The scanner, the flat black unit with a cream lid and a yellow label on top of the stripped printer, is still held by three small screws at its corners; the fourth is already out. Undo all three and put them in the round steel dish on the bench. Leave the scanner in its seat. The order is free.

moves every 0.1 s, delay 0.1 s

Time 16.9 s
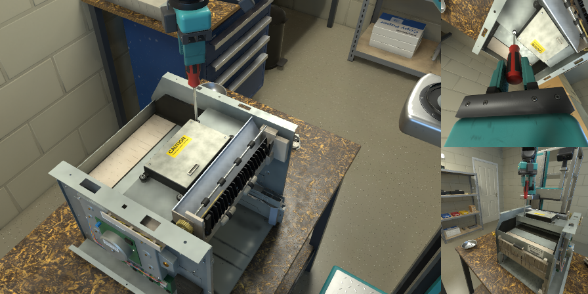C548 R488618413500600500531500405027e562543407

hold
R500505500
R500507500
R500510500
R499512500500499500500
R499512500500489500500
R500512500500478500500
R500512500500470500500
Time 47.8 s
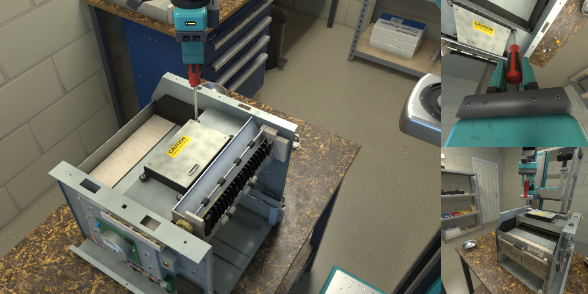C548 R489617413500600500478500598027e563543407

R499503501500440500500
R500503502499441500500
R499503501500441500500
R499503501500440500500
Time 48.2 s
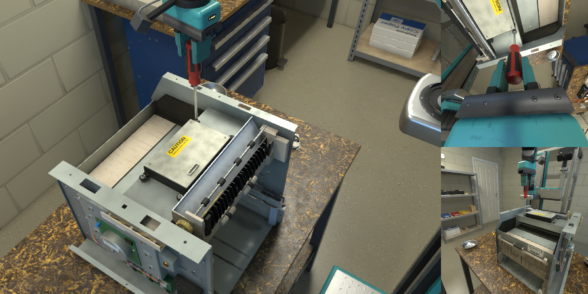C548 R489617414500600500412500548027e563543407

R499503500500440500500
R499503501500440500500
R499503500500439500500
R498503500500441500500
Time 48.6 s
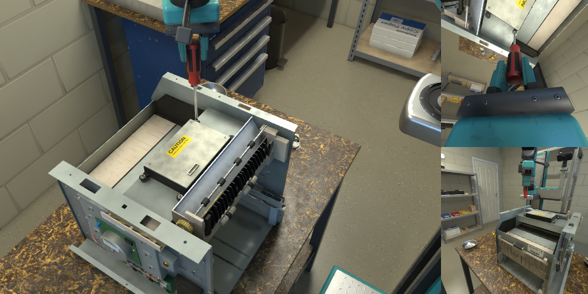C548 R488617414500600500406500465027e562543407

R498503500500440500500
R499503499500444500500
R499503499500464500500
R500503500500485500500
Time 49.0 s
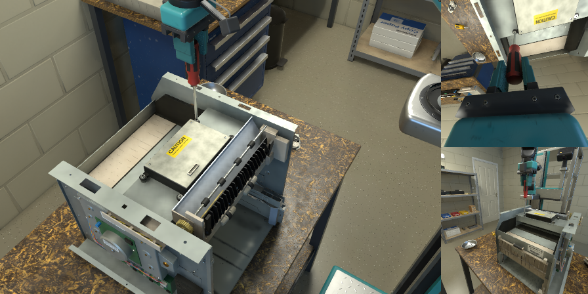C548 R488617413500600501452500412027e562544407

R500503500
hold
R500502500
R500498500499501500500
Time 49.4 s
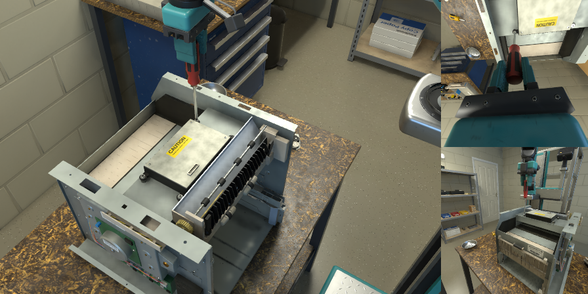C548 R488617414500600500454500411027e562544407

R499493499499505500500
R496489496500523500500
R493489492500543500500
R492491491500553500500
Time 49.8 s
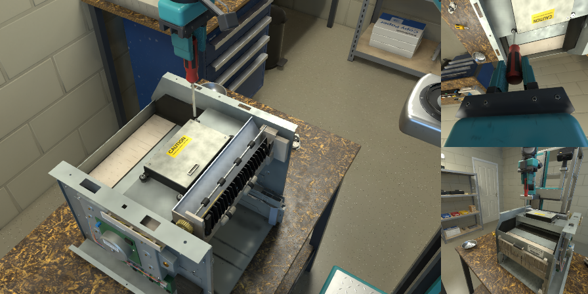C548 R486614412500600500428500430027e562544407

R492491491500555499500
R492492490500555499500
R492494489500556499500
R493495487501556499500
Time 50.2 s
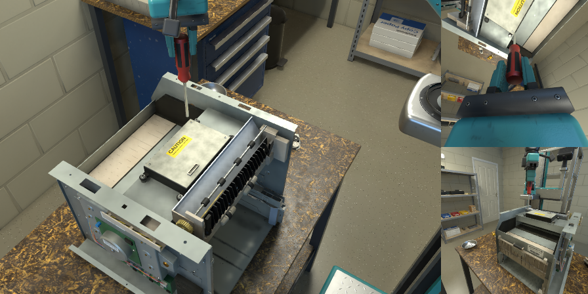C548 R483610408501600500400501502027e559546405

R492497486501556499500
R492497485501556500500
R491498485501557500500
R492500484500556500500
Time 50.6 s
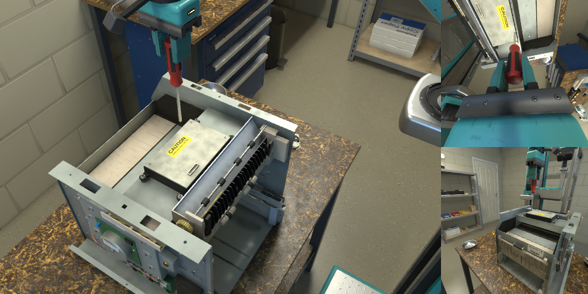C548 R480609402502600500432501573027e556548402

R491500484500556500500
R492499484500555501500
R491500484501556501500
R491500484500557502500
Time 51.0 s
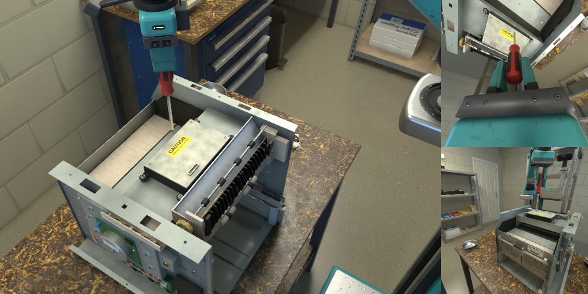C548 R476609395501600500505500600027e554551399

R491500484500556502500
R492500485499556502500
R492500484499556502500
R492500484498556502500
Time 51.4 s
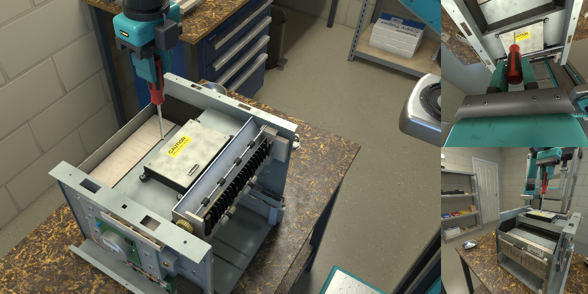C548 R473609388498600500576502565027e551554396

R492500484498555502500
R492501484497555502500
R493501484497556502500
R493501486497556502500
